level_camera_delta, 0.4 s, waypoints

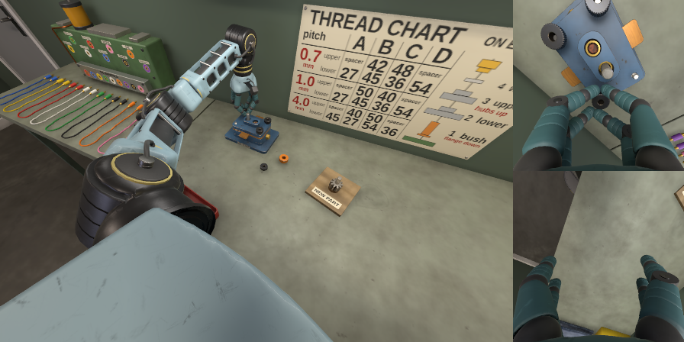R 406 244 -37, -1 100 -1, -4 1 100, 112, tips 19 -66 131, 19 66 131, -19 66 131, -19 -66 131. L -43 425 611, 0 100 0, -89 0 -45, 0, tips 19 10 132, 19 -6 130, -19 -12 132, -19 0 127. Base. Head 47 52. Camera 513, 0 80 61, 100 0 0

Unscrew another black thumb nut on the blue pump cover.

R499500499500500500500i500500500m500500500r500500500 L499500498500487500511t500504499i500492502m500499499r500520505 B500500500
